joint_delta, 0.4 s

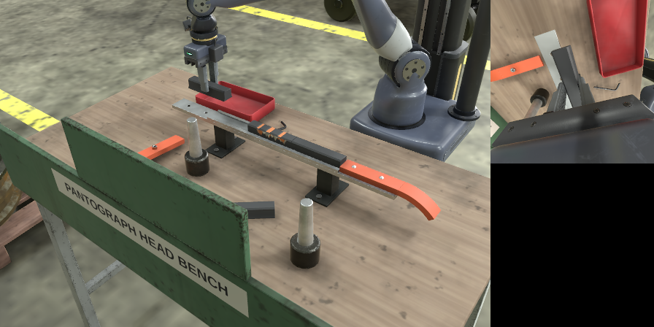R joints 40 40 56 0 84 49, 477 -348 154, 0 0 -100, -100 -2 0, 26. Torso joints 443. Base. Camera 1292 498 744, -60 -54 -59, -64 76 -5

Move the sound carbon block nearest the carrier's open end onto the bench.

R441375739502389558474 B500500500
